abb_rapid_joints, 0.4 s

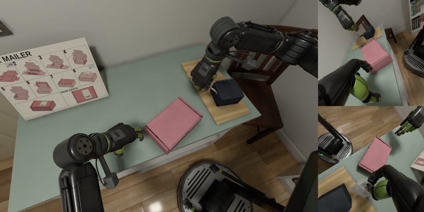R joints 74 34 -65 96 80 -102 -25, 461 -166 1005, -5 -53 -85, 11 84 -53, 0, tips 16 45 121, 23 54 124, 7 54 124, -11 43 56, -22 42 51. L joints 60 43 -52 79 98 -84 -64, 511 213 945, 0 0 -100, 1 100 0, 73, tips 15 -3 125, 24 -91 126, 7 -91 125, -10 -40 66, -22 -39 60. Torso joints 452. Base. Camera 344 233 1471, 35 -35 -87, -71 -71 0
T_ROB_R: MoveAbsJ [74.2,34.0,-64.6,96.5,79.8,-102.3,-25.0], vmax, fine, tool0;
T_ROB_R: g_MoveTo 0.0;
T_ROB_R: Set_thumb [16.2,44.6,121.2];
T_ROB_R: Set_index [23.0,53.7,124.1];
T_ROB_R: Set_middle [6.9,54.1,123.6];
T_ROB_R: Set_ring [-10.5,43.0,55.8];
T_ROB_R: Set_little [-21.9,41.7,51.0];
T_ROB_L: MoveAbsJ [59.8,43.5,-52.5,78.6,98.5,-83.6,-63.9], vmax, fine, tool0;
T_ROB_L: g_MoveTo 72.6;
T_ROB_L: Set_thumb [14.7,-3.0,124.5];
T_ROB_L: Set_index [23.8,-90.6,125.5];
T_ROB_L: Set_middle [6.6,-90.7,125.1];
T_ROB_L: Set_ring [-9.6,-40.0,66.4];
T_ROB_L: Set_little [-21.5,-39.4,59.7];
Set_torso [451.7];
Set_base [0.0,0.0,0.0];

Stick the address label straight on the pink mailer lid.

T_ROB_R: MoveAbsJ [79.9,26.9,-74.3,95.8,82.2,-100.4,-44.6], vmax, fine, tool0;
T_ROB_R: Set_thumb [19.5,66.4,109.3];
T_ROB_R: Set_index [20.1,39.2,117.0];
T_ROB_R: Set_middle [5.7,42.5,117.1];
T_ROB_R: Set_ring [-10.7,43.2,55.3];
T_ROB_R: Set_little [-21.4,41.7,51.1];
T_ROB_L: MoveAbsJ [59.9,43.5,-52.4,78.7,98.5,-83.7,-63.8], vmax, fine, tool0;
T_ROB_L: g_MoveTo 73.1;
T_ROB_L: Set_thumb [14.8,-3.0,124.5];
T_ROB_L: Set_index [23.7,-90.1,125.5];
T_ROB_L: Set_middle [6.5,-90.3,125.2];
T_ROB_L: Set_ring [-9.7,-40.0,66.7];
T_ROB_L: Set_little [-21.4,-39.4,59.8];
Set_torso [450.7];
